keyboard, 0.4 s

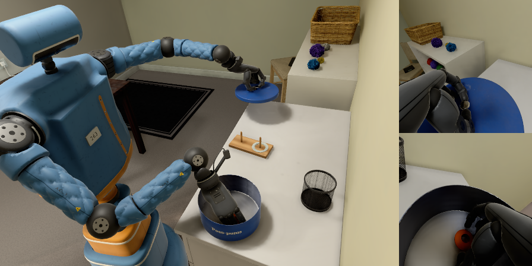R 25 700 490, 21 97 12, 37 3 -93, 30, tips 17 15 108, 27 78 109, 6 44 75, -13 40 67. L 185 570 1032, 26 91 -34, -79 0 -61, 5, tips 18 -31 108, 25 -61 109, 6 -45 63, -14 -43 56. Camera 703, -7 60 80, 99 12 0

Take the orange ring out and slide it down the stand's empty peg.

R> x9 thumb 0 5 0 index 0 -6 0 L> x5
